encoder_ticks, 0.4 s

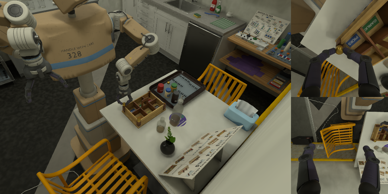R joints 157 29 -131 107 -73 52 65, 337 -280 1406, 0 0 -100, 0 100 0, 126, tips 0 -74 146, 0 74 147. L joints 87 8 -115 105 -66 -10 52, 302 113 1043, 0 0 -100, 68 73 0, 16, tips 0 16 145, 0 -16 145. Torso joints 748. Base. Camera 976 -337 1947, -50 48 -72, 64 77 6
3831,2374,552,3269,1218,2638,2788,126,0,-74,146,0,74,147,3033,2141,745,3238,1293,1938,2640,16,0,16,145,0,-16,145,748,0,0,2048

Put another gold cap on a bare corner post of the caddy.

3830,2374,552,3269,1218,2638,2788,126,0,-74,146,0,74,147,3023,2141,739,3233,1298,1930,2634,1,0,-9,131,0,20,125,748,0,0,2048
